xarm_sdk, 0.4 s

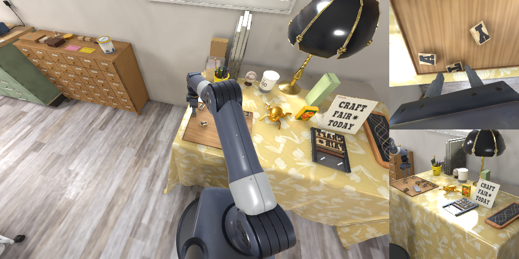R 605 337 59, 1 1 -100, -98 -19 -1, 54. Base. Camera 10 174 751, 54 15 -83, 26 -96 0
arm.set_servo_cartesian([604.8, 336.9, 58.7, -179.5, 0.4, -79.1])
arm.set_gripper_position(417)
base.move(0.0, 0.0, 0.0)

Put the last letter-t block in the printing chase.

arm.set_servo_cartesian([604.3, 334.9, 55.4, -179.4, 0.4, -79.1])
base.move(-0.1, -0.2, 0.0)
